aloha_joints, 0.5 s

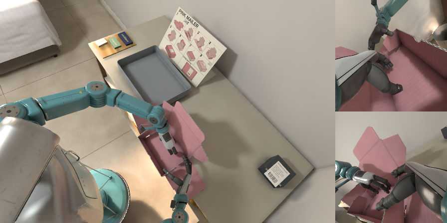R joints 7 19 8 100 95 -54 7, 494 -184 885, 8 98 -17, 100 -7 7, 96, tips 16 -8 124, 21 103 125, 5 104 126. L joints 79 7 -82 68 87 -54 -43, 532 -84 844, 14 -1 -99, 7 100 0, 63, tips 15 -9 124, 21 -87 125, 4 -86 125. Torso joints 262. Base. Camera 304 -245 1767, 34 31 -89, 79 -60 9
[1.383, 0.120, -1.423, 1.186, 1.513, -0.935, -0.750, 0.65, 0.015, -0.009, 0.124, 0.021, -0.087, 0.125, 0.004, -0.086, 0.125, 0.130, 0.330, 0.134, 1.743, 1.660, -0.947, 0.128, 1.00, 0.016, -0.008, 0.124, 0.021, 0.103, 0.125, 0.005, 0.104, 0.126, 0.262, 0.000, 0.000, 0.000]

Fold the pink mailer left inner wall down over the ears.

[1.557, 0.207, -1.336, 1.327, 1.607, -1.102, -0.638, 0.63, 0.015, -0.010, 0.124, 0.021, -0.082, 0.125, 0.004, -0.083, 0.125, 0.149, 0.320, 0.131, 1.707, 1.670, -0.952, 0.088, 0.72, 0.015, 0.013, 0.126, 0.021, 0.088, 0.127, 0.005, 0.095, 0.125, 0.263, 0.000, 0.000, 0.000]
